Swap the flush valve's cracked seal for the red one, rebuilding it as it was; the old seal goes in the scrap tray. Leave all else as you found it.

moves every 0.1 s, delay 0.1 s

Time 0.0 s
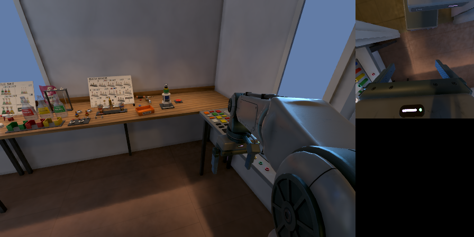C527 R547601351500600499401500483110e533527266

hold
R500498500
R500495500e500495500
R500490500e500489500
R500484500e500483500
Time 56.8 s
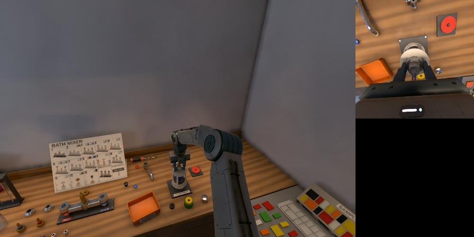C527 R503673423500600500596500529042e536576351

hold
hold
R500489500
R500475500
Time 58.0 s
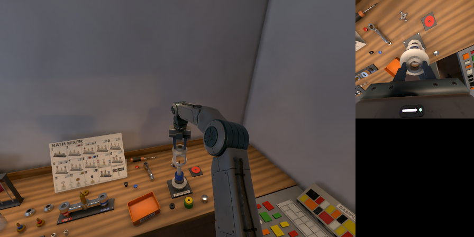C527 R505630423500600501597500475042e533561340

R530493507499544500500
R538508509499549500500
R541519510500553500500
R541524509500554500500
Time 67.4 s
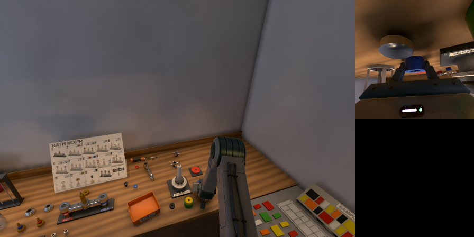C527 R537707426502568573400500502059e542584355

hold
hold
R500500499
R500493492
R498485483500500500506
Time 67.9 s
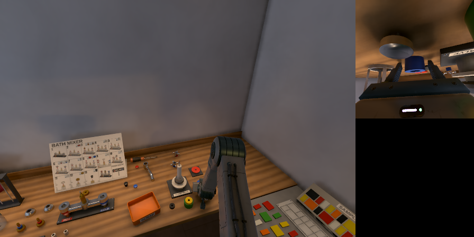C527 R537705424502568573400500502070e542583354

R491476473500498500500
R482471468500497500500
R469471472500494500500
R457476480500491500500
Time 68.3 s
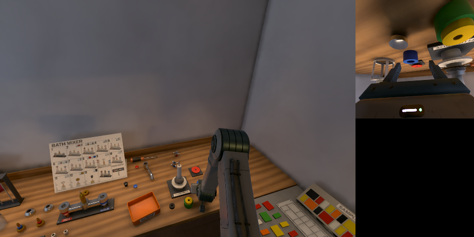C527 R529693412498568573400500497076e539570347

R449484494500490500500
R447492506500490500500
R456499519500492500500
R468504528500495500500
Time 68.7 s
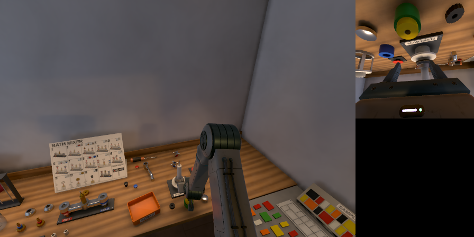C527 R507689416488568572401500483076e529567345

R482505528
R492504522500499500500
R498503514
R499502508
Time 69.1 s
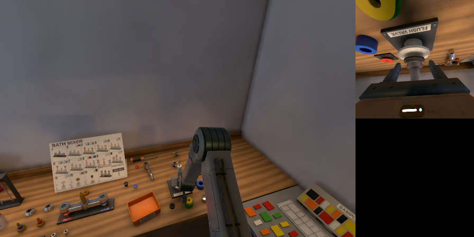C527 R503690424487568572402500481076e526571348

hold
hold
R501501500500500500462
hold
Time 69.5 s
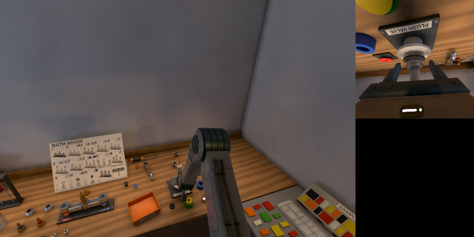C527 R503690424487568572402500481058e526571348

hold
hold
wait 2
R500494500
R500485500
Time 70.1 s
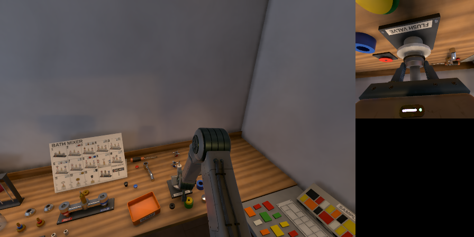C527 R503690424487568572402500481048e526571347

R500472499
R500461499
R500452500
R500447500
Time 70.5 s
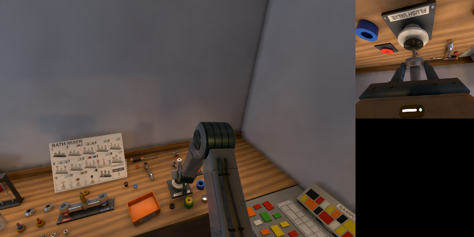C527 R503671424487569572402500481047e526559339

R500446501500500501500
R500450501
R502460501
R505471499500501500500
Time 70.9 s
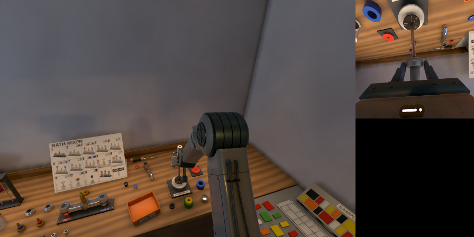C527 R504651424486568572402500481047e526547326

R515484498500503500500
R525496496500504500500
R536509494500506500500
R544519492500508500500
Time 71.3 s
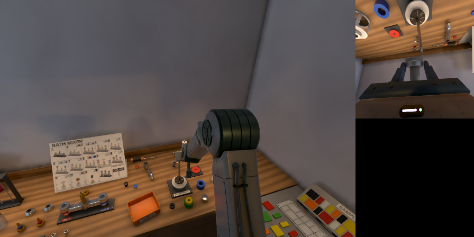C527 R513650422491569572401500487047e530545323

R548527491501509500500
R549531491500509500500
R548534492500509500500
R546535492500509499500
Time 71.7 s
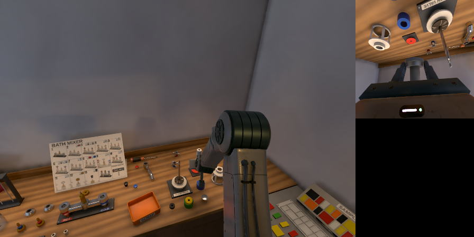C527 R536664418501568573400499502047e538549328

R545537491500509499500e522519518
R544537492500509500500
R543539492500508500500
R541541492500508500500
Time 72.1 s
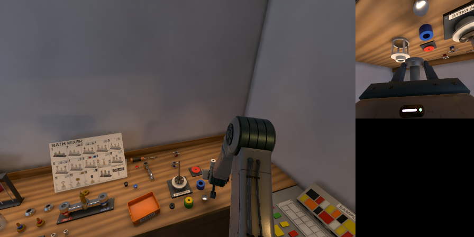C527 R555680415511568572401500515047e548558336

R539543493500508500500
R536543493500507500500
R528543494500505500500
R520540496500504500500
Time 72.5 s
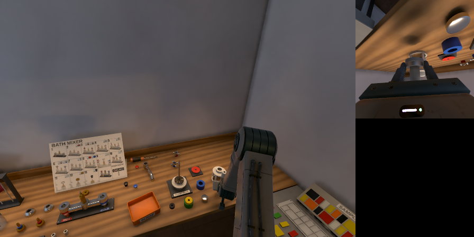C527 R569698413517568571403500524047e558573345

R511532497
R503523499
R500514499
R500508500
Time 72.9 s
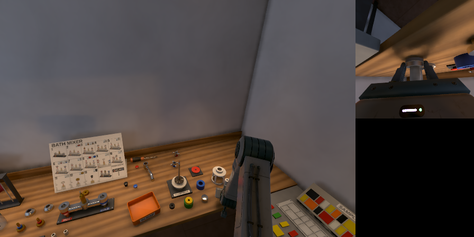C527 R571707412518568571403500525047e560582349

hold
hold
R499502499
R499501499499500500521
hold
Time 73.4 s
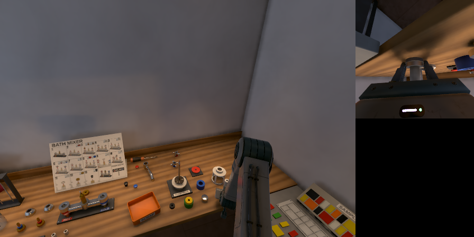C527 R571707412519568571403500525047e560582350

R500501500
hold
R500500499
R497494493
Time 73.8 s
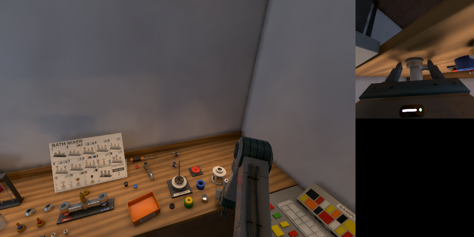C527 R571707412519568570403500525068e560582350

R494486485
R484479480500498501500
R472475478499496501517
R460477484498493500500
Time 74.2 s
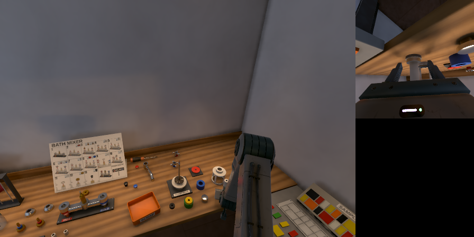C527 R564698404516569571403500522080e557572345

R452482491497491500500
R448488498497489501500
R447491503497489501500
R447494508497489500500
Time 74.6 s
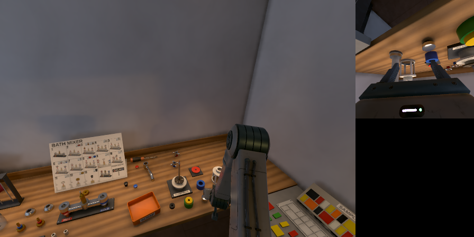C527 R545692402506572569400500509085e546564342

R446496512497488500500
R448499514497489500500
R449500516497490500500e478502503
R450502519497490500500
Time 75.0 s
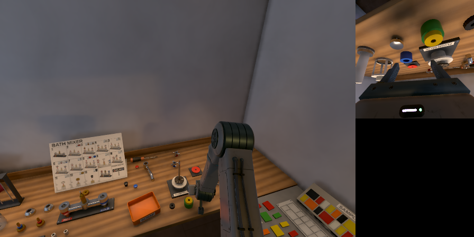C527 R522690407495575566400500493085e535564343

R454505523497491500500
R466507526499494500500
R478508527500497500500
R489508523
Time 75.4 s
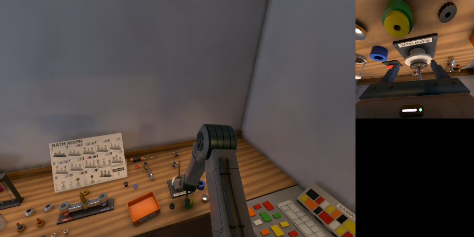C527 R504693419488577563402500482085e526569347

R495507517
R498505511
R500503506
R500501503
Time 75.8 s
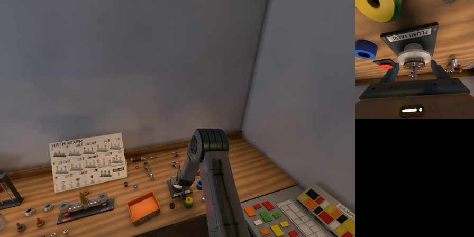C527 R503695424488577563402500482085e525573349

hold
R500501500
R500501500500500500460
R500501500500500500460
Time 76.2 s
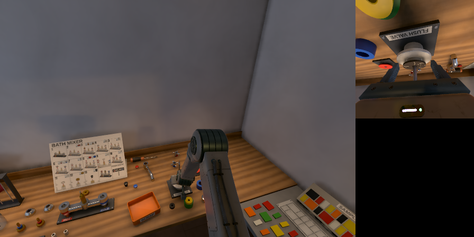C527 R503695425488577563402500482071e525573349

R500501500500500500473
hold
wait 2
R500496500
R500491499
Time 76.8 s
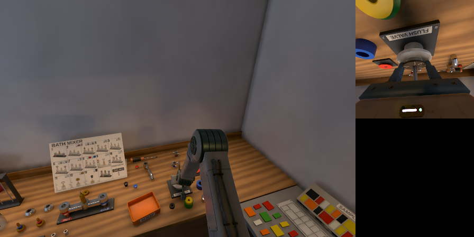C527 R503695424488577563402500482058e525573348

R500482500
R500475500
R500472500
R501468498
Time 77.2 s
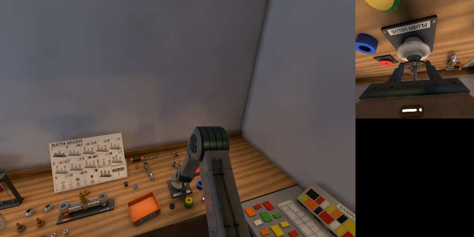C527 R503686424488577562402500482058e524567344

R501468498
R500471498
R500473499
R500472499
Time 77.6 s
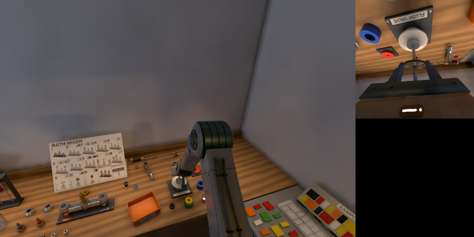C527 R503677424488577563402500482057e523560338

R501472498
R501473498
R500474498
R500473498
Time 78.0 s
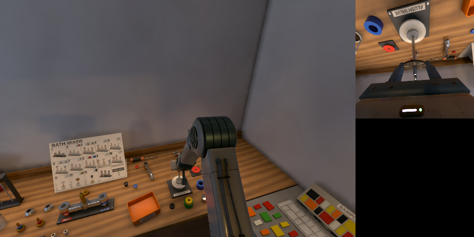C527 R503666424488577563402500482057e523554332

R500473499
R500472498
R498474495500499500500
R494485494499498500500
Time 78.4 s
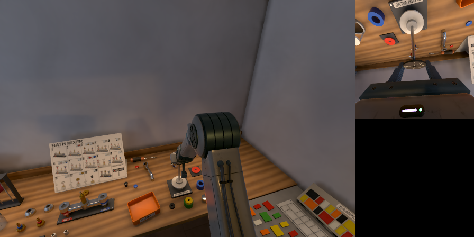C527 R502653424488576563402500481057e522548326

R482495487498496500500
R470504476496494499500
R461513468494492498500
R458520466492491498500
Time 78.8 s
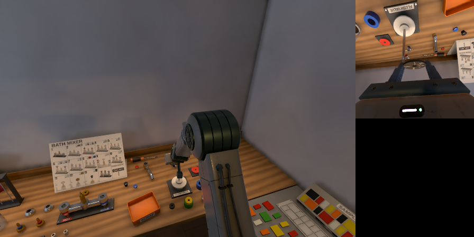C527 R491654415484580558404500473057e517546322

R459525467491490497500
R460528467491490497500
R460530467491490497500
R461533468492490497500
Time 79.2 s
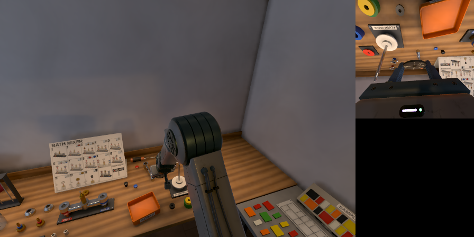C527 R474666401480587545409500459057e507548322

R463535470492491496500
R465537472492492496500
R470540476494492496500
R477541481496493498500
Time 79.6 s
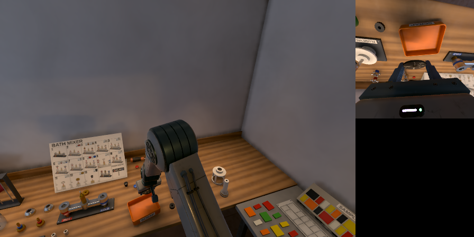C527 R459681389481593532415500448057e495556325

R486535488498496499500
R494526495
R499515499
R501508500
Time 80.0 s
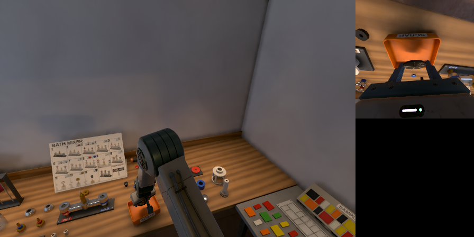C527 R455693385480593530417500445057e491563329

hold
R500502500
hold
hold
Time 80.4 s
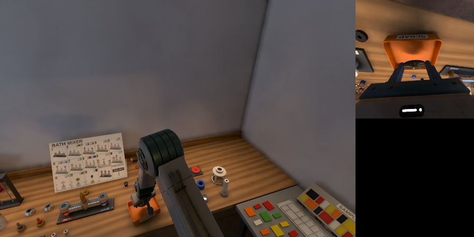C527 R455694385480593530417500445057e490564330

R500509500
R500518500
R500525500
R500527500
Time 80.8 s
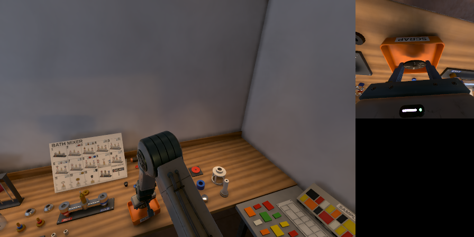C527 R455700385480593530417500445057e489568333

R501523499
R501516500
R500509500
R500505500
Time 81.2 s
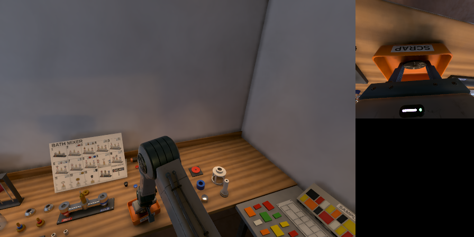C527 R455707385480593530417500445057e488574336

hold
hold
hold
R500501500499500500520
hold
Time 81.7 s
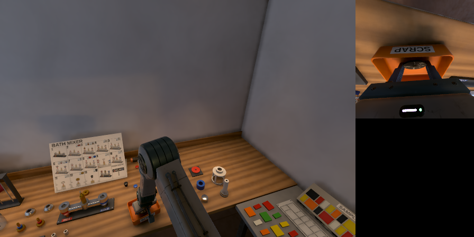C527 R455707385480593530417500445057e488574337

R500501500500500500500
hold
R500495500
R500484500
